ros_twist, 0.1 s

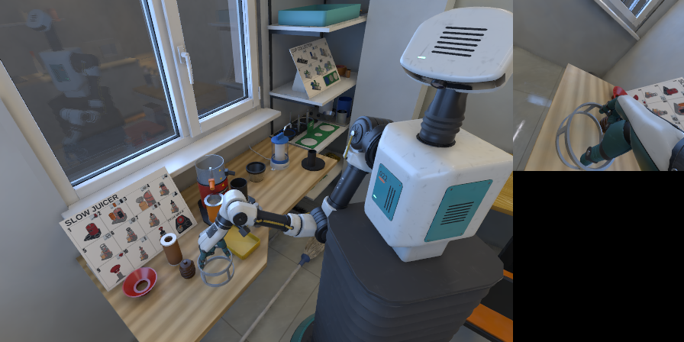R 506 -185 122, 0 0 -100, 94 35 0, 57, tips 16 -1 126, 15 97 126, 6 43 74, -10 40 66, -21 39 60. Base. Camera 423 413 884, -11 -81 -57, -98 17 -5

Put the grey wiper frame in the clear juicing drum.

twist: {linear: {x: -0.011, y: -0.115, z: 0.168}, angular: {x: 0.00, y: 0.00, z: -0.47}}
gripper: {position: 0.096}
thumb: {thumb_x: 0.000, thumb_y: 0.000, thumb_z: 0.000}
index: {index_x: 0.000, index_y: 0.000, index_z: 0.000}
middle: {middle_x: 0.000, middle_y: 0.000, middle_z: 0.000}
ring: {ring_x: 0.000, ring_y: 0.000, ring_z: 0.000}
little: {little_x: 0.000, little_y: 0.000, little_z: 0.000}
cmd_vel: {linear: {x: 0.000, y: 0.000}, angular: {z: 0.00}}
